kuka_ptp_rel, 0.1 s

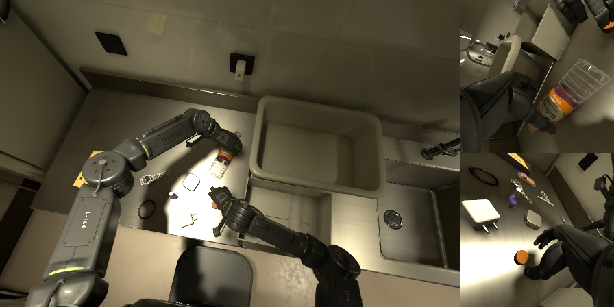R joints 34 27 -72 116 21 -67 34, 389 31 852, 0 0 -100, 71 71 0, 47, tips 12 10 104, 20 69 106, 5 69 105, -8 34 55, -18 33 50. L joints 71 20 -89 57 115 -55 -90, 593 35 888, 23 -7 -97, 30 95 0, 80, tips 12 7 104, 17 -86 105, 3 -86 105, -10 -86 102, -23 -82 89. Torso joints 777. Base. Camera 250 -1 1666, 38 2 -92, 16 -99 5

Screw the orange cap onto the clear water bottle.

R: PTP_REL {A1 -0.73, A2 -0.20, A3 -0.37, A4 -1.54, A5 -0.76, A6 1.58, A7 -0.16}
R: GRIP(47.2)
L: PTP_REL {A1 -1.15, A2 -1.27, A3 0.50, A4 -2.56, A5 0.03, A6 -0.05, A7 -1.75}
